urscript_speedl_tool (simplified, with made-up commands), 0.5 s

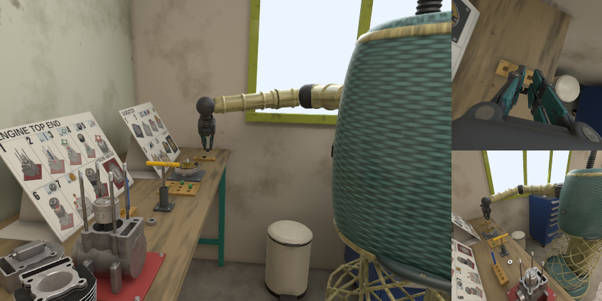R -82 331 1432, 2 87 49, 100 -1 -2, 16. Base. Camera 422, 0 24 97, 100 -2 0

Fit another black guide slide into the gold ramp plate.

speedl(in_tool([-0.170, -0.107, -0.126, 0.25, -0.01, -0.43]), a=5)
rq_move(234)
set_base([0.000, 0.000, 0.000])
